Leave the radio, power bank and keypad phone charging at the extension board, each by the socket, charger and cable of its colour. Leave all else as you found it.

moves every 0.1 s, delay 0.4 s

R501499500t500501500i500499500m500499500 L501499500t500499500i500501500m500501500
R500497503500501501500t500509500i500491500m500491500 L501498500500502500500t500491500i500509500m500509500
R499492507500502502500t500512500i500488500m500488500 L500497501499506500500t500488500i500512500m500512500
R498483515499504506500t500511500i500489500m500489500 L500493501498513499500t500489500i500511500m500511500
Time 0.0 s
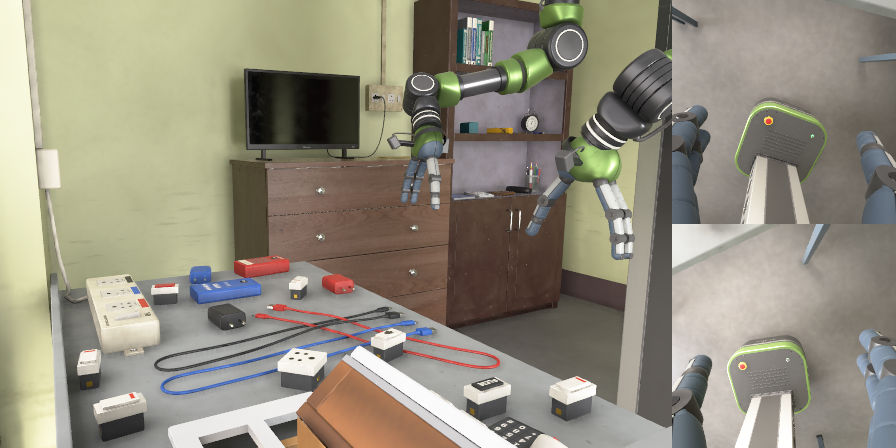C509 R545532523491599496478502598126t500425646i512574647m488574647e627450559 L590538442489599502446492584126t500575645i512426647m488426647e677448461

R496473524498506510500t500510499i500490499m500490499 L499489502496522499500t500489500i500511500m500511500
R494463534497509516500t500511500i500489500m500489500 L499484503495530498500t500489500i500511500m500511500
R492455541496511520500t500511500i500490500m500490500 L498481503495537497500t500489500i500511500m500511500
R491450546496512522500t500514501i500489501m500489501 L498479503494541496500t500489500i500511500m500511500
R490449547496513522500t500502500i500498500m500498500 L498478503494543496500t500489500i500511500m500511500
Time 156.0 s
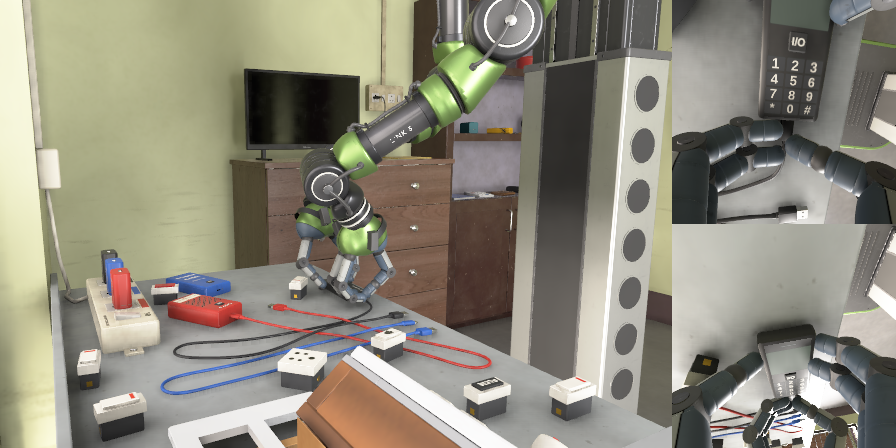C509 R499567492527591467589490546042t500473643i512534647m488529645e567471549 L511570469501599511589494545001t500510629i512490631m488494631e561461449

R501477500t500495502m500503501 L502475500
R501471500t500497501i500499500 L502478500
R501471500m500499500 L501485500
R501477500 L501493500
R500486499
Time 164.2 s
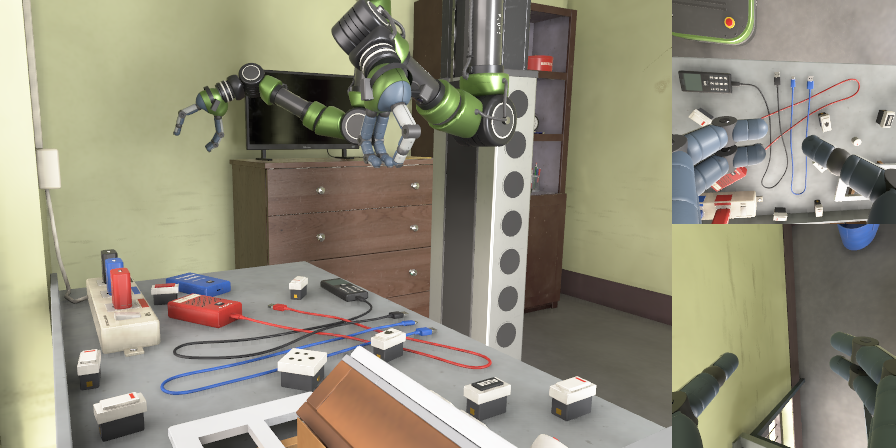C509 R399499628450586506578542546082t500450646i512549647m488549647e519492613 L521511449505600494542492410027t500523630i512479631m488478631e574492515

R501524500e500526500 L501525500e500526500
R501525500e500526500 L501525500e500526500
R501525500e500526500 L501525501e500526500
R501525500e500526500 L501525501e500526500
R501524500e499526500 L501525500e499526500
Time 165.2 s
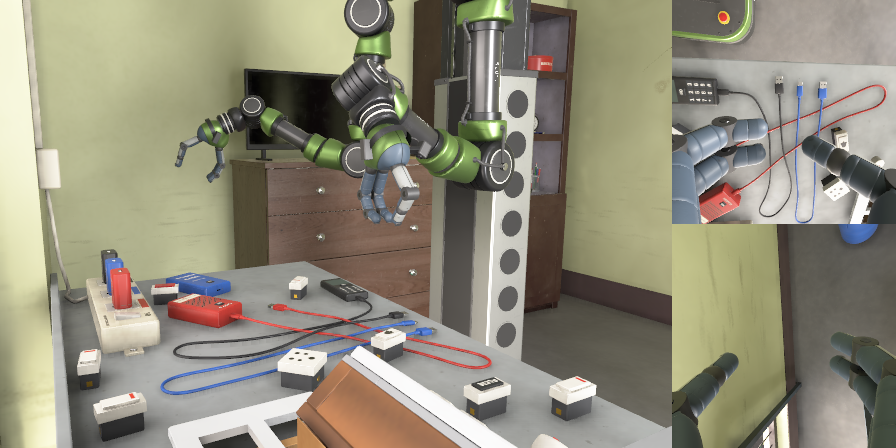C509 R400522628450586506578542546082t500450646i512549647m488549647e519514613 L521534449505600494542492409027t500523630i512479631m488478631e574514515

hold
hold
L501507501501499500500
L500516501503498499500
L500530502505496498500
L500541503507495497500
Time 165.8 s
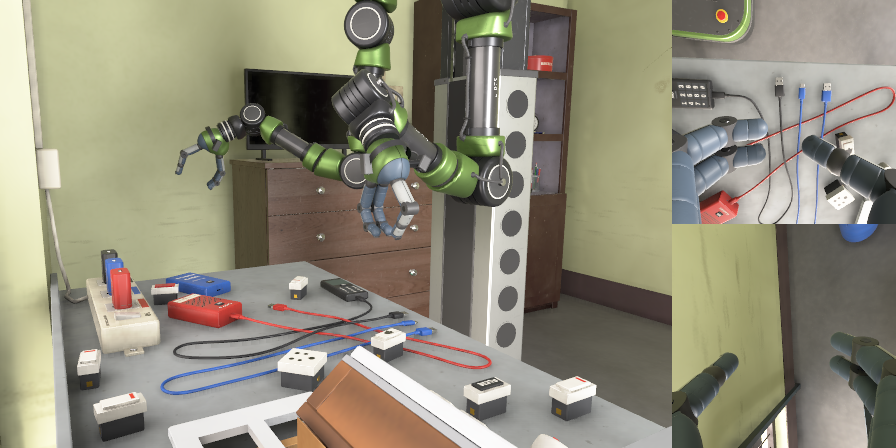C509 R399527628450586506578542546082t500450646i512549647m488549647e518521613 L521539449505600494542492410027t500523630i512479631m488478631e574521514

L500547503507495497500
L500545503506495497500
R501499501 L500535502504497498500
L500523501
hold
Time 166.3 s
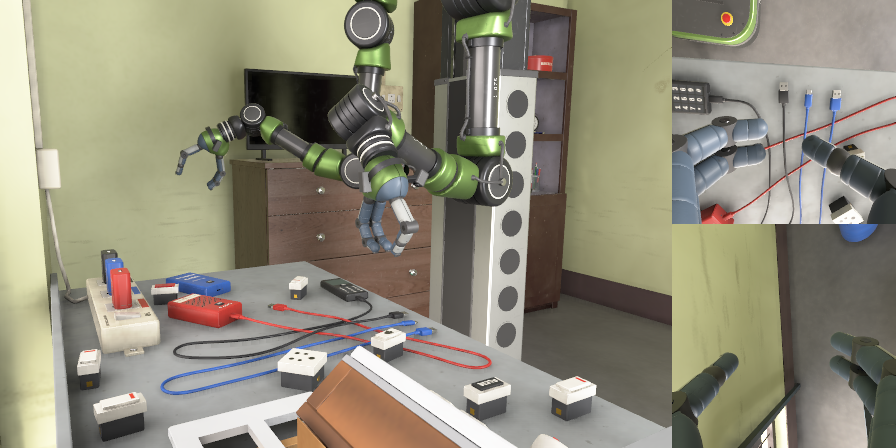C509 R400527628450586506578542546082t500450646i512549647m488549647e518521613 L520545450507600498544495411027t500523630i512479631m488478631e574521514

L501504500
L501501500
hold
hold
hold
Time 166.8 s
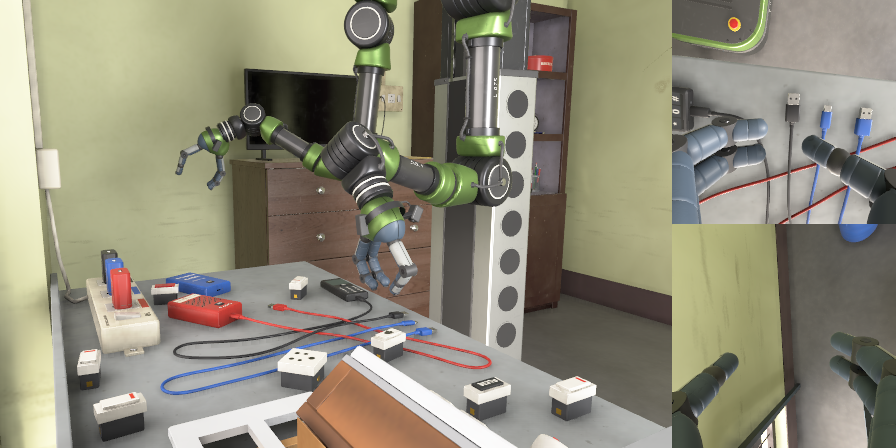C509 R400527628450586506578542546082t500450646i512549647m488549647e518521613 L520561451511599506549500413027t500523630i512479631m488478631e573521514

L503503499500499500500
L505508498500498500500
L507515497501497500500
L508520497
L506520498500498500500
L503518499
L501513500
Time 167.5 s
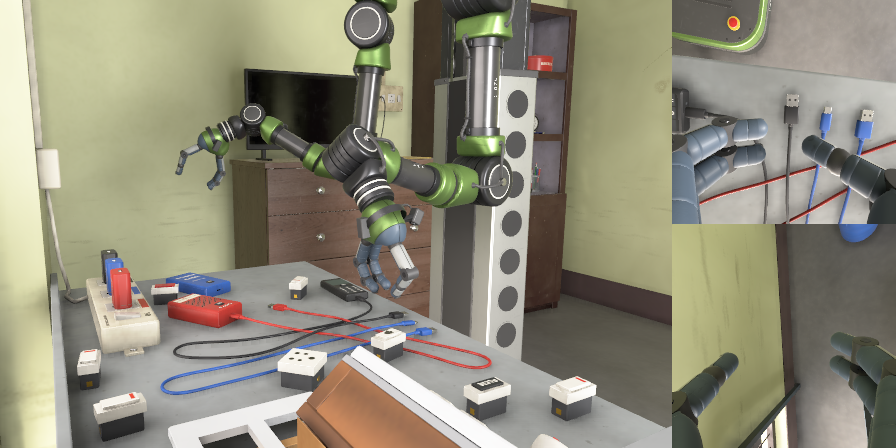C509 R400527628450586506578542546082t500450646i512549647m488549647e518521613 L521563450510599506550500413027t500523630i512479631m488478631e574521514

L501510500
L501506500
L501504500
hold
hold
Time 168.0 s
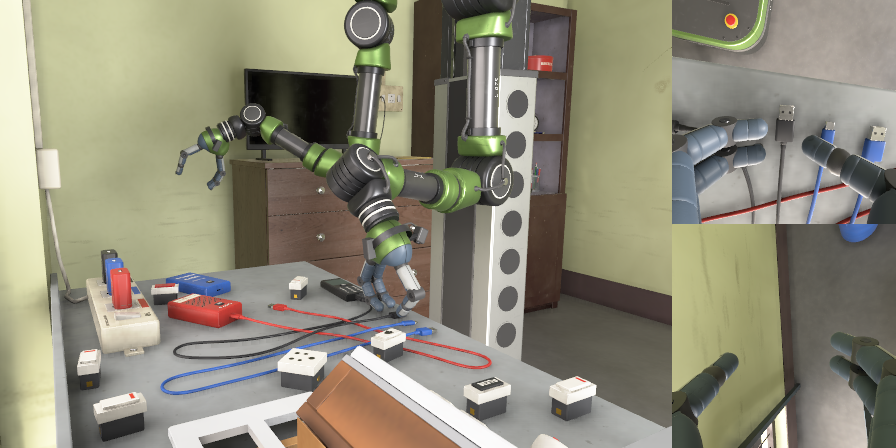C509 R400527628450586506578542546082t500450646i512549647m488549647e518521613 L523570450511599506552500414027t500523630i512479631m488478631e574521515

L500499500
L500497500
hold
R501499500
hold
hold
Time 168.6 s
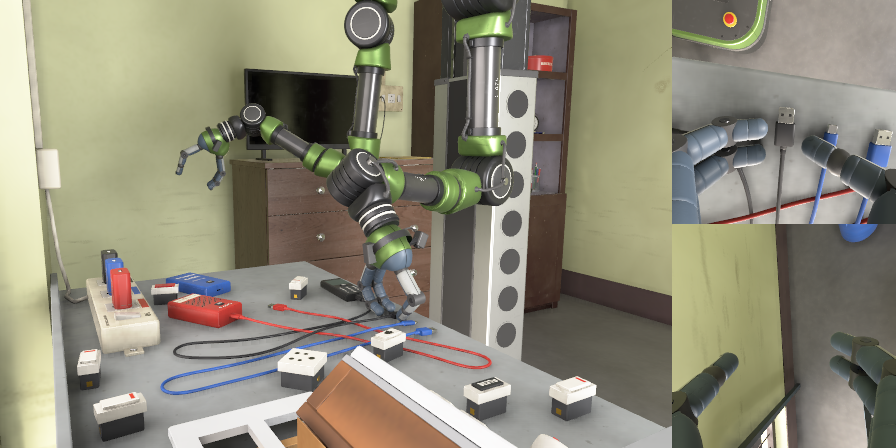C509 R400527628450586506578542546082t500450646i512549647m488549647e518521613 L523572450511599506552500414027t500523629i512479631m488478630e575521515

Lt500496500i500505500m500504500
Lt500495500m500505500
Lt500495500i500506500m500505500
Lt500495500i500506500m500505500
Lt500495500i500506500m500505500
Lt500495500i500506500m500505500
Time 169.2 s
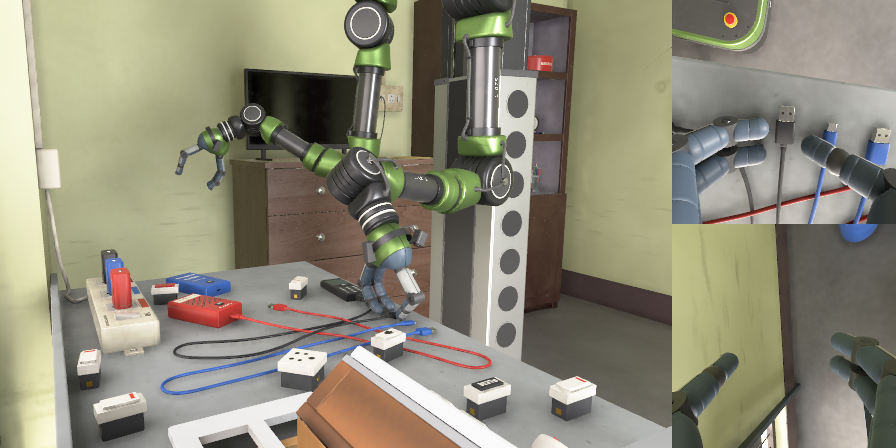C509 R400527628450586506578542546082t500450646i512549647m488549647e518521613 L523571449510599506552500414023t500521630i512481631m488480631e575521515

Lt500495500i500503500m500505500
Lt500501500i500500499m500505500
Lt500501499m500505500
Lm500505500
Lm500505500
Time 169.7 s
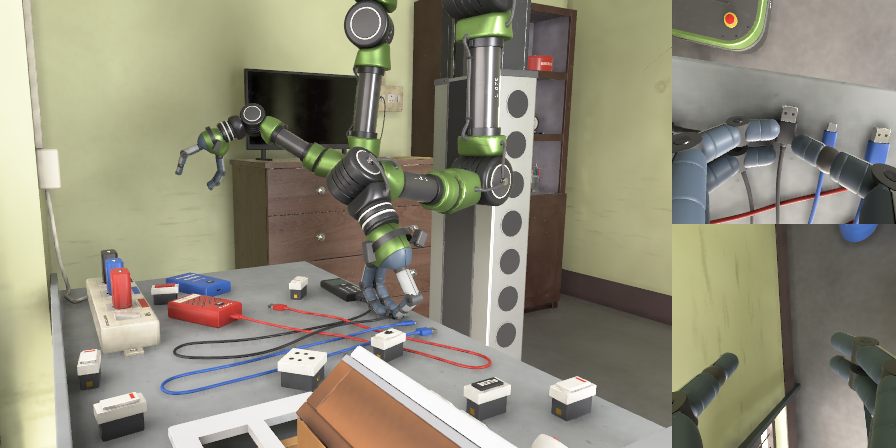C509 R400527628450586506578542546082t500450646i512549647m488549647e518521613 L523571449510599506552500414009t500514630i512488632m488487631e574521515

Lt500497499i500502499m500501499
Lt500495497i500504498m500501498
Lt500494497
Li500504498m500502498
Lt500498500i500503499m500501499
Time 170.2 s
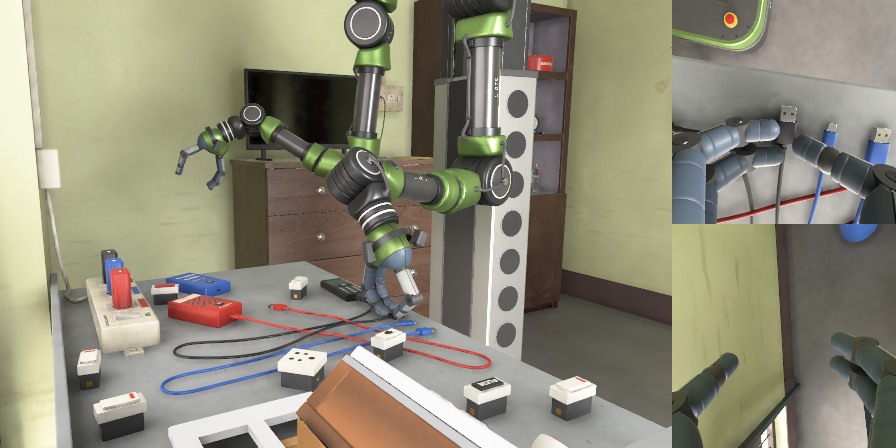C509 R399527628450586506578542546082t500450646i512549647m488549647e518521613 L523571449510599506552500414007t500515629i512488631m488494631e574521515

Lt500497499i500504498
Lm500502499
Lt500496499i500505498
Lt500496498m500503498
Lt500495498i500506497
Lm500504498
hold
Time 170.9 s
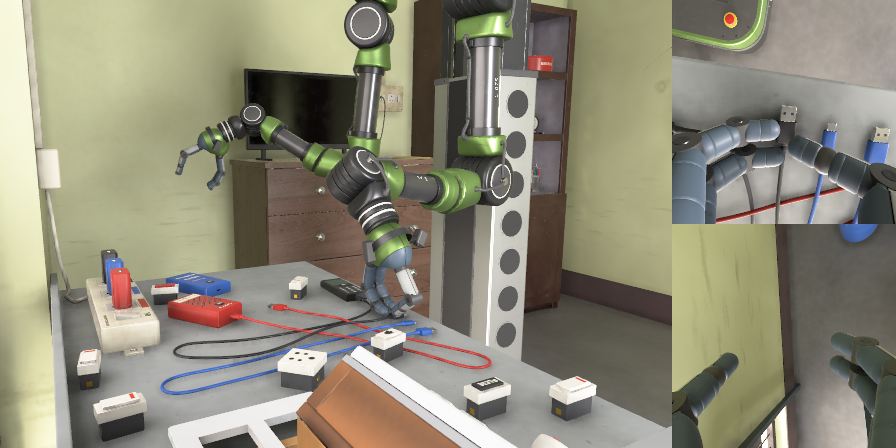C509 R400527628450586506578542546082t500450646i512549647m488549647e518521613 L523571449511599506552500414004t500512628i512488631m488493630e574521515

L501499501t500494497i500508496m500505497
L501497501t500493496
L501493500t500492496
L501487500t500492495i500509495m500506496
L501482500t500491495
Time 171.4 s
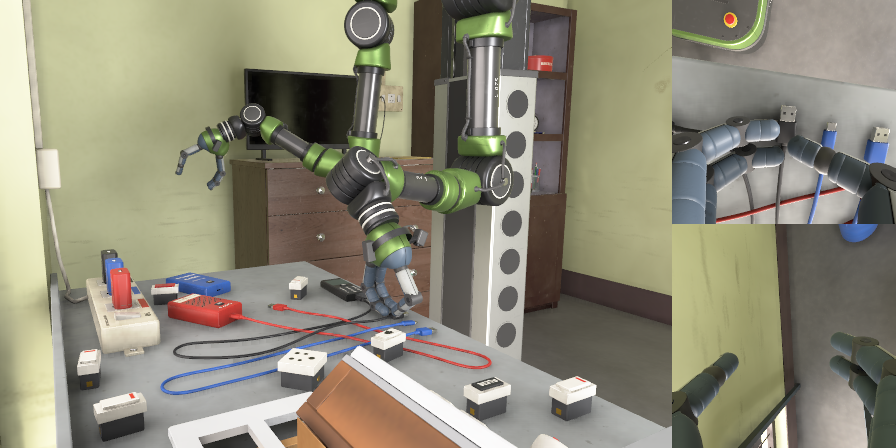C509 R400527628450586506578542546082t500450646i512549647m488549647e518521613 L523571449511599506552500414004t500512628i512488631m488493630e574521515

L501481500t500491494i500510495
L501485500t500490494m500507496
L501491500
Lt500489493i500511494
Lm500508495
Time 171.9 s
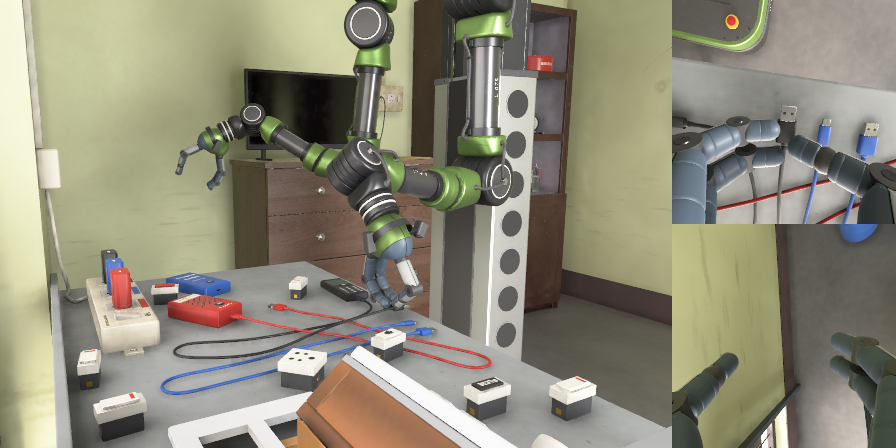C509 R399527628450586506578542546082t500450646i512549647m488549647e518521613 L523567450510599506552500414003t500512628i512488631m488493630e574521515

hold
Lt500488492i500512493m500509495
L500499500
L496495501499500502500t500487491i500513492m500510494
L491489503498500504500
L481479505495500508500t500486490i500514492
L472470507492500513500
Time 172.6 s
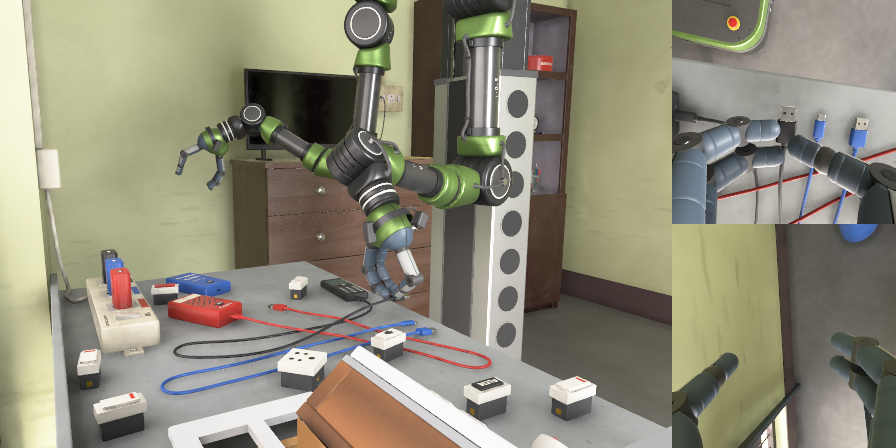C509 R399527628450586506578542546082t500450646i512549647m488549647e518521613 L523564450510599506552500414003t500512628i512488631m488494630e574521515

L461462510488501518500t500485489i500515491m500511493
L454457512486501521500
L448455513485501524500
L445456514486501525500t500484488i500516490m500512492
L443459514488501524500
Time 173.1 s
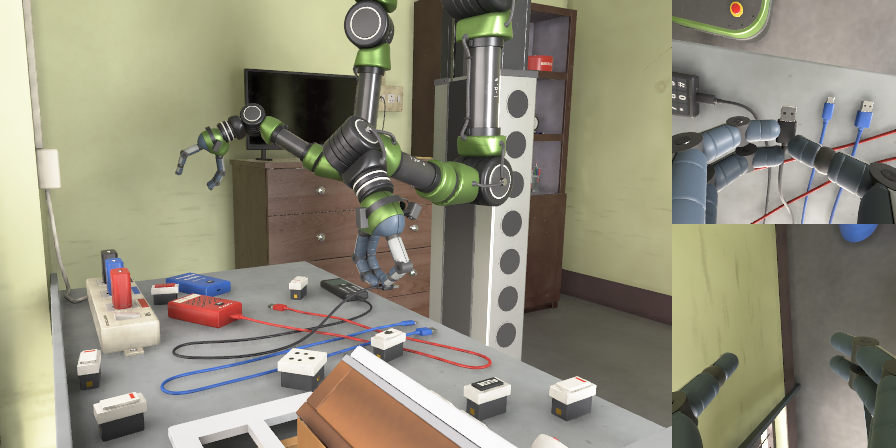C509 R400527628450586506578542546082t500450646i512549647m488549647e518521613 L517558451503600501552500414003t500512628i512488631m488494630e574521515

L441462514490501522500t500483487m500513492
L439466514493501519500
L437469514496501516500t500482486i500517489m500513491
L435472514498502513500
L433476514500502511500
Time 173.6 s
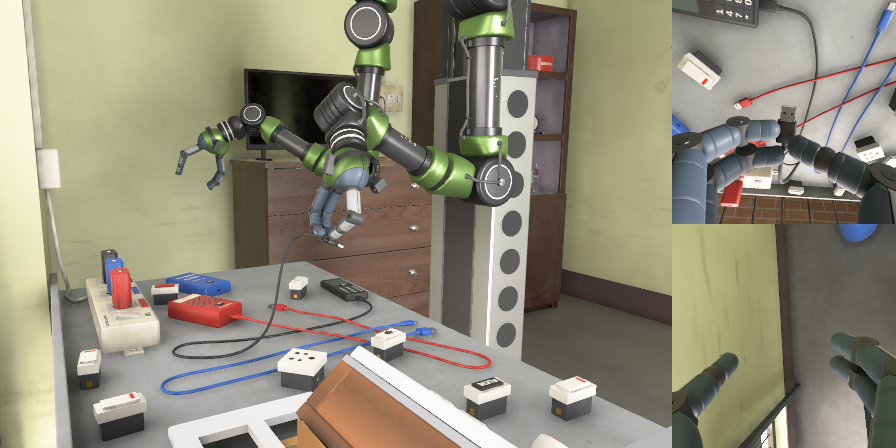C509 R400527628450586506578542546082t500450646i512549647m488549647e518521613 L494539456470593480551498414003t500512628i512488631m488494630e574521513

L432481515500502510500t500481485i500518488m500514490
L431485515499502511500
L431491516496502513500t500480484i500519488m500515490
L431496516492501517500
L432503516487499521500t500479483i500520487m500516489
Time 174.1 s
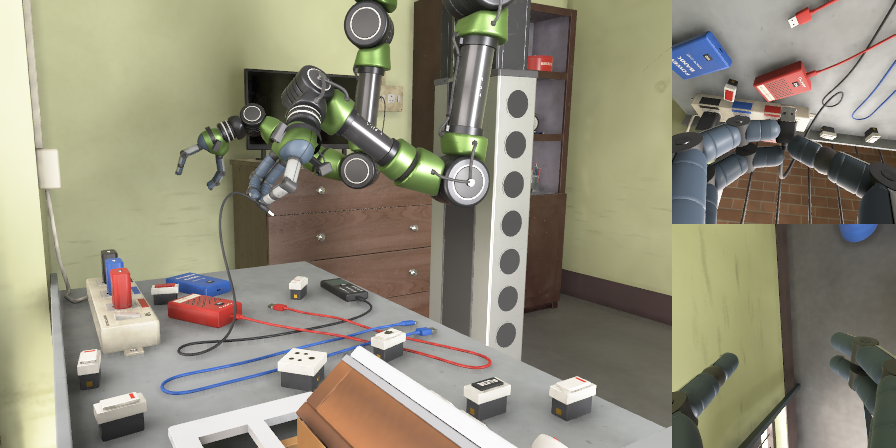C509 R399527628450586506578542546082t500450646i512549647m488549647e518521613 L466526461450583475550504413003t500512628i512488631m488494630e559521509

L432508516483499526500
L433514516481498529500
L435519516480499531500t500478482i500521486m500517488
L441526515481499529500
L448530514482500526500t500478480i500521485
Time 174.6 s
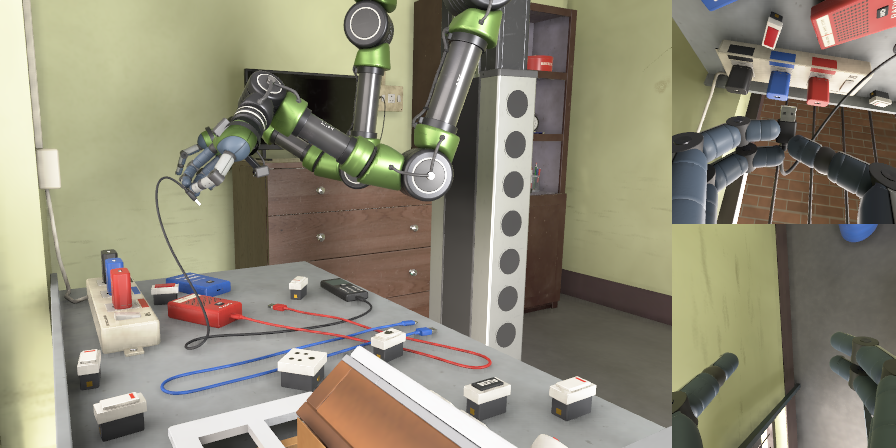C509 R399527628450586506578542546082t500450646i512549647m488549647e518521613 L435523467434568469548506412003t500511628i512488631m488494630e542517508

L461531511487500520500
L473529508491501514500t500477480i500522485m500518487
L486522505
L495515502
L500508500499500501500t500476479i500523484m500519486
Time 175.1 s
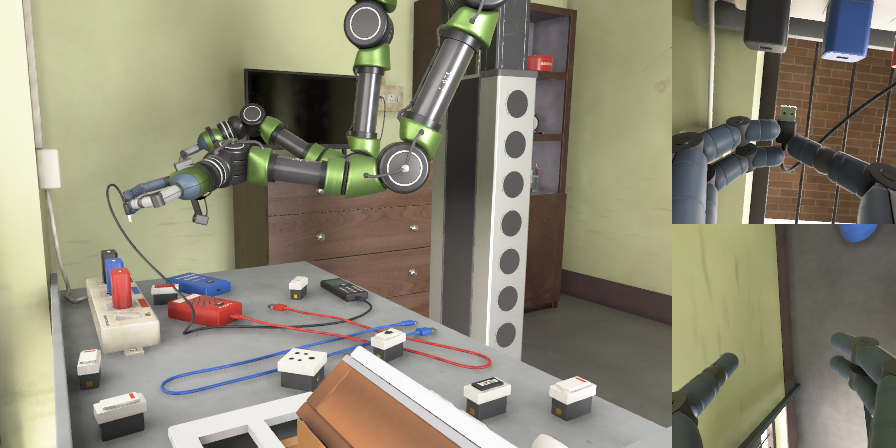C509 R399527628450586506578542546082t500450646i512549647m488549647e518521613 L409529472417530454549502413003t500511628i512488631m488494630e532514512

L502504499
Lt500476478i500524483m500520485
hold
Lt500475477i500524482
hold
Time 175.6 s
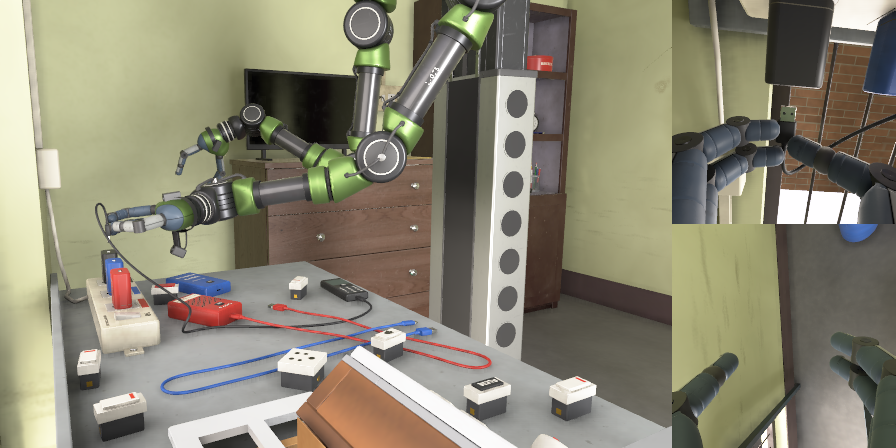C509 R399527628450586506578542546082t500450646i512549647m488549647e518521613 L400539475413511452548500413003t500511628i512488631m488494630e523509513

hold
hold
L502499499
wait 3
L501501499504500497500
L500503499508500494500
L499505498511500493500
L499505498511500492500
L499505499508500494500
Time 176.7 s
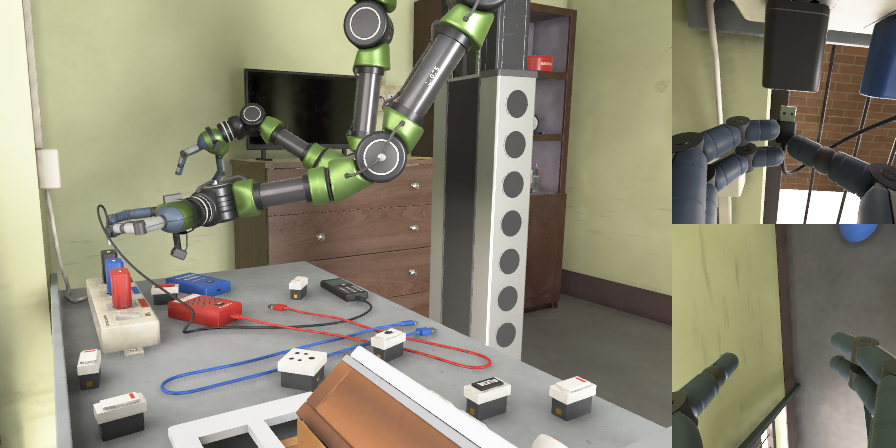C509 R399527628450586506578542546082t500450646i512549647m488549647e518521613 L400539475413511452549500413003t500511628i512488631m488494630e523509513

L500504499
L500503499502500499500
L500502498
hold
L500501497
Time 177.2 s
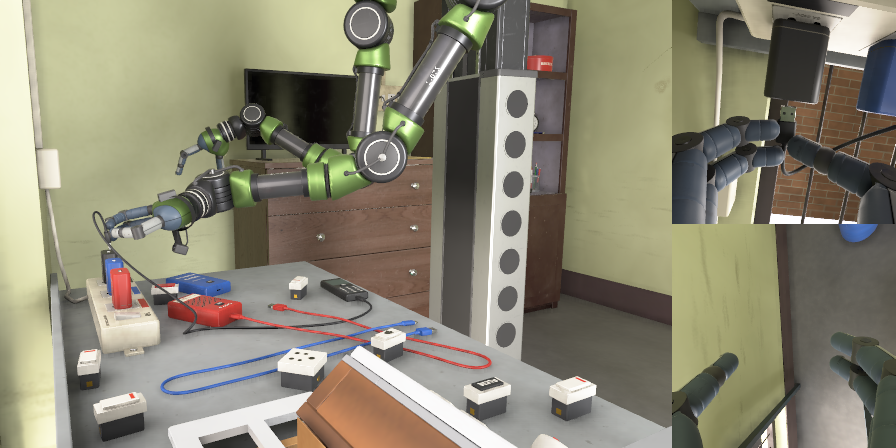C509 R399527628450586506578542546082t500450646i512549647m488549647e518521613 L399542474415525454549507413003t500511628i512488631m488494630e523509513

L500501496
L499501496
L499501496
L499500496
L501500497
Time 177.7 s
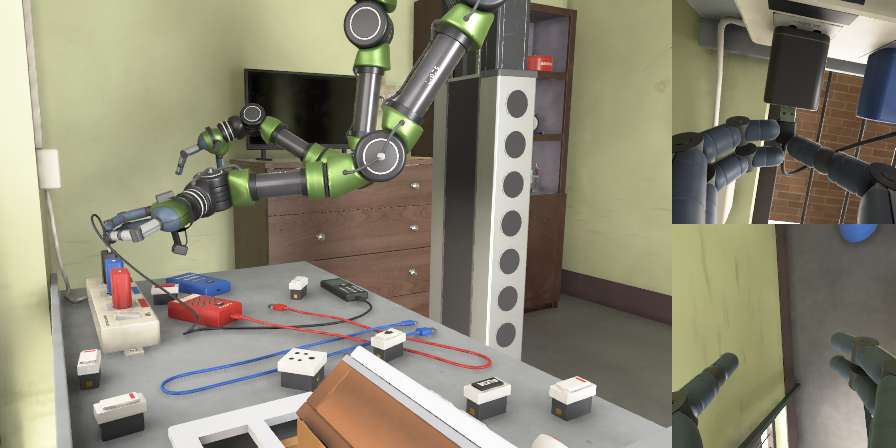C509 R400527628450586506578542546082t500450646i512549647m488549647e518521613 L399543474415527454549508413003t500511628i512488631m488493630e522509512

L502500499
L503500500
L503500501
L503499502
L503499503
